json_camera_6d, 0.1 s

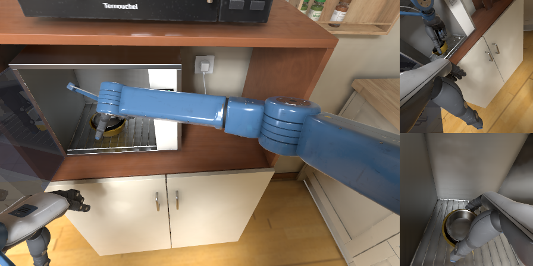R -337 -50 824, -49 54 68, 21 -69 69, 136, tips 21 -15 175, 34 146 178, 9 146 178, -14 59 87, -31 57 78. L -362 273 587, -6 69 72, -23 69 -69, 136, tips 21 16 175, 30 -149 177, 6 -149 178, -18 -150 173, -40 -147 146. Camera 1445, 6 -70 -71
{"right": {"position": [-0.337, -0.050, 0.824], "rotation": [-0.846, -0.483, -0.227, 0.207, -0.689, 0.694], "gripper": 0.136, "thumb": [0.021, -0.015, 0.175], "index": [0.034, 0.146, 0.178], "middle": [0.009, 0.146, 0.178], "ring": [-0.014, 0.059, 0.087], "little": [-0.031, 0.057, 0.078]}, "left": {"position": [-0.362, 0.273, 0.587], "rotation": [0.972, 0.207, -0.113, -0.227, 0.689, -0.689], "gripper": 0.136, "thumb": [0.021, 0.016, 0.175], "index": [0.030, -0.149, 0.177], "middle": [0.006, -0.149, 0.178], "ring": [-0.018, -0.150, 0.173], "little": [-0.040, -0.147, 0.146]}}

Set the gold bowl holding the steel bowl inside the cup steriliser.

{"right": {"position": [-0.318, -0.055, 0.808], "rotation": [-0.835, -0.499, -0.234, 0.216, -0.687, 0.694], "gripper": 0.136, "thumb": [0.021, -0.016, 0.176], "index": [0.034, 0.149, 0.177], "middle": [0.009, 0.150, 0.178], "ring": [-0.014, 0.059, 0.090], "little": [-0.030, 0.055, 0.082]}, "left": {"position": [-0.362, 0.273, 0.587], "rotation": [0.972, 0.208, -0.111, -0.226, 0.689, -0.689], "gripper": 0.136, "thumb": [0.021, 0.015, 0.175], "index": [0.030, -0.148, 0.177], "middle": [0.006, -0.149, 0.178], "ring": [-0.018, -0.150, 0.173], "little": [-0.040, -0.147, 0.146]}}
